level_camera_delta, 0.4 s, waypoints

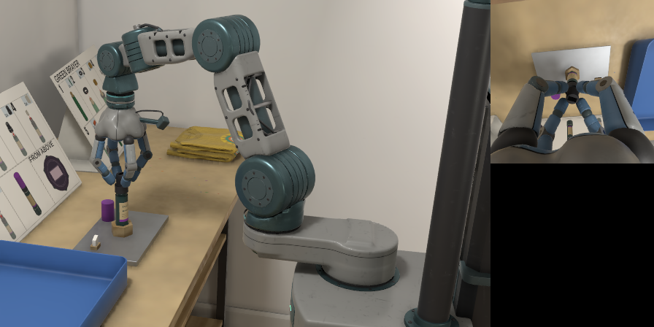R -242 608 1492, 0 100 0, -87 0 -49, 28, tips 0 -23 157, 23 0 158, 0 24 157, -23 0 157. Base. Camera 761, 2 36 93, 100 -5 0

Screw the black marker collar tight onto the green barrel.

R500500499500393500499t500500500i500500500m500500500r501500501 B500500500
